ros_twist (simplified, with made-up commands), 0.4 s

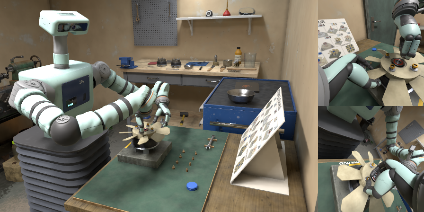R 432 -33 137, 0 0 -100, -54 84 0, 5, tips 15 27 90, 15 53 92, 5 36 62. L 463 75 120, -26 -59 -76, -92 40 0, 20, tips 13 -16 105, 13 -62 106, 5 -36 61. Base. Camera 885 -912 583, -37 87 -32, 93 37 -4

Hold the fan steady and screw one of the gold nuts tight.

right_twist: {linear: {x: -0.001, y: -0.001, z: 0.000}, angular: {x: 0.00, y: 0.00, z: 0.00}}
right_gripper: {position: 0.000}
right_thumb: {thumb_x: 0.000, thumb_y: 0.010, thumb_z: 0.000}
right_index: {index_x: 0.003, index_y: -0.012, index_z: 0.000}
right_middle: {middle_x: 0.000, middle_y: 0.000, middle_z: 0.000}
left_twist: {linear: {x: -0.001, y: -0.001, z: 0.000}, angular: {x: 0.00, y: 0.00, z: 0.00}}
left_gripper: {position: 0.019}
left_thumb: {thumb_x: 0.000, thumb_y: 0.000, thumb_z: 0.000}
left_index: {index_x: 0.000, index_y: 0.000, index_z: 0.000}
left_middle: {middle_x: 0.000, middle_y: 0.000, middle_z: 0.000}
cmd_vel: {linear: {x: 0.000, y: 0.000}, angular: {z: 0.000}}
